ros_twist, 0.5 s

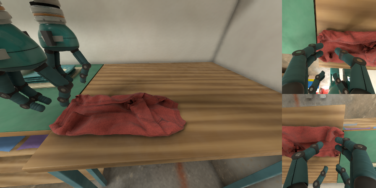R 363 206 112, 11 1 -99, -7 100 0, 30, tips 0 -24 145, 12 23 146, -12 23 146. L 480 220 113, -6 0 -100, 7 -100 -1, 30, tips 0 24 146, 12 -23 147, -12 -23 147. Base. Head 0 36. Camera 196 0 254, 81 0 -58, 0 -100 0

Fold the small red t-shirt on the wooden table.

right_twist: {linear: {x: 0.001, y: -0.128, z: 0.024}, angular: {x: 0.00, y: 0.00, z: 0.00}}
right_gripper: {position: 0.030}
right_thumb: {thumb_x: 0.000, thumb_y: 0.000, thumb_z: 0.000}
right_index: {index_x: 0.000, index_y: 0.000, index_z: 0.000}
right_middle: {middle_x: 0.000, middle_y: 0.000, middle_z: 0.000}
left_twist: {linear: {x: 0.011, y: -0.131, z: 0.023}, angular: {x: 0.00, y: 0.00, z: 0.00}}
left_gripper: {position: 0.030}
left_thumb: {thumb_x: 0.000, thumb_y: 0.000, thumb_z: 0.000}
left_index: {index_x: 0.000, index_y: 0.000, index_z: 0.000}
left_middle: {middle_x: 0.000, middle_y: 0.000, middle_z: 0.000}
cmd_vel: {linear: {x: 0.000, y: 0.000}, angular: {z: 0.000}}
head: {pan: 0.00, tilt: 0.00}
